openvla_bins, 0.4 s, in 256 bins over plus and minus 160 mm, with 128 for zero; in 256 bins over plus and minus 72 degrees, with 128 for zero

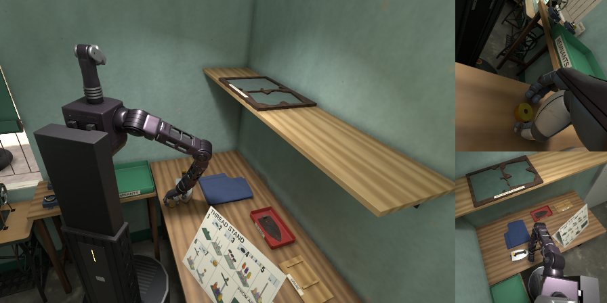R -320 306 1446, -9 85 51, -99 -13 5, 39, tips 13 14 104, 20 65 105, 5 65 105, -8 34 55, -18 33 50. Base. Camera 1048, 8 -85 -51

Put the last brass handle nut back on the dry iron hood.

128 129 128 128 128 128 97 128 131 128 128 125 128 128 124 128 128 128 128 128 128 128 128 128 128
